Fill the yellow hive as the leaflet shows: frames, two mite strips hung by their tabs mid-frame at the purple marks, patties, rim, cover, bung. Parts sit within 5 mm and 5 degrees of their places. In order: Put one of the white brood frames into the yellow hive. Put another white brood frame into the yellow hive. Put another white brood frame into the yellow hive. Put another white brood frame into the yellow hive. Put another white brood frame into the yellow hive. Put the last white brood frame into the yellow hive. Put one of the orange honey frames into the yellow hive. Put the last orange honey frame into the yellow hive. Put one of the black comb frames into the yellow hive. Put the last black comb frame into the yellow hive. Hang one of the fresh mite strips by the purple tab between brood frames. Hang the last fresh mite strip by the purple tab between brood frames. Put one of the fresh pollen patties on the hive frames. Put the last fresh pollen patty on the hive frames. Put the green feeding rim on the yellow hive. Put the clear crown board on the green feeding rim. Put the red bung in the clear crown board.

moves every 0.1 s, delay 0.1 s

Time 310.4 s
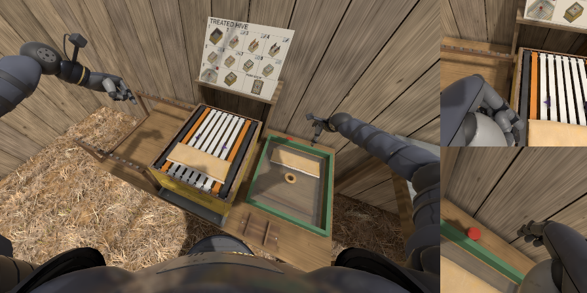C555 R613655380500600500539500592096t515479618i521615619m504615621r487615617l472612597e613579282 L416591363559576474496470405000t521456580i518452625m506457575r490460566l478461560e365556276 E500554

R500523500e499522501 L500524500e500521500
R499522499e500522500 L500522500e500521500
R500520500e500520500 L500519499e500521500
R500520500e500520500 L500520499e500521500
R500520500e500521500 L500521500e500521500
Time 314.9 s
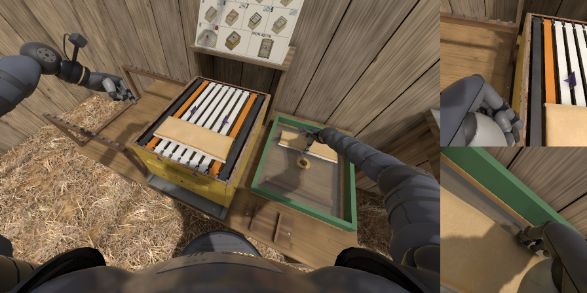C555 R613675380500600500539500592096t515487623i521605624m504609625r488604622l472599605e604589286 L416591363559576474496470405000t521456580i518452625m506457575r490460566l478461560e366556276 E500554

Ri500501500r500501500
Rr500501500
Rl500498501
hold
Rt500511503i500495501m500499500r500498501l500503498
Rt500530505i499485504m500494501r500495501
Rt501548503i499476504m500488501r500493501
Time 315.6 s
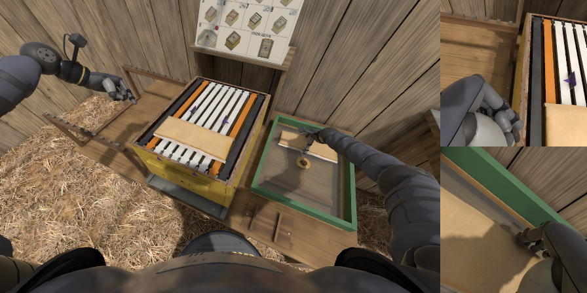C555 R613675380500600501539500592096t515488623i521604625m504606625r488603622l473597606e604589286 L416591363559576474496470405000t521456580i518452625m506457575r490460566l478461560e366556276 E500554

Rt502551501i499473504m500487501r500493501
Rt502553499i500471503m500485501r500492501l499503499
Ri500470502r500491501l499500500
Ri500470502m500486501
Rr500491501
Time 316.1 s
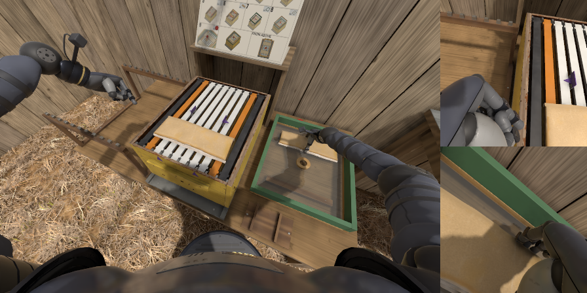C555 R613675380500600500539500592091t515494625i521600626m504601625r487601622l472597606e604589286 L416591363559576474496470405000t521456580i518452625m506457575r490460566l478461560e366556276 E500554

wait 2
R500500499
R500496499
R500488499
R500478500
R500467501e516482495
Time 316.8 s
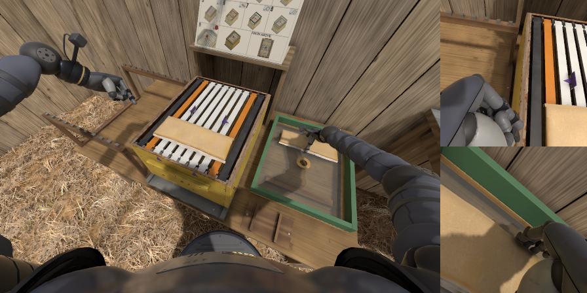C555 R613672379500600499539501592090t516495625i521600626m504600625r487600622l472597606e605588285 L416591363559576473496470405000t521456580i518452625m506457575r490460566l478461560e365556275 E500554

R500460500
R498454500
R495451499
R492450499
R489451498t501548499r501491501
